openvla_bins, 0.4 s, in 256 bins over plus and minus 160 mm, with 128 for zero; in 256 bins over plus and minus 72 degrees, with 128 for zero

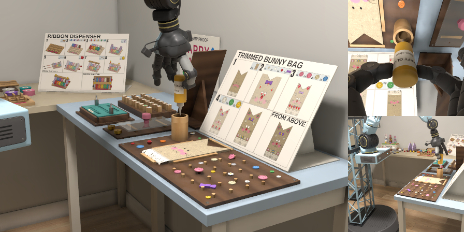R 21 -95 1365, 19 87 44, -51 -30 81, 32, tips 0 -31 158, 30 98 175, 0 24 159, -30 98 175. Base. Camera 426, 0 -97 -26

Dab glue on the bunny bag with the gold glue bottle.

169 133 93 128 128 128 29 128 128 128 128 127 128 128 128 128 128 127 128 128 128 128
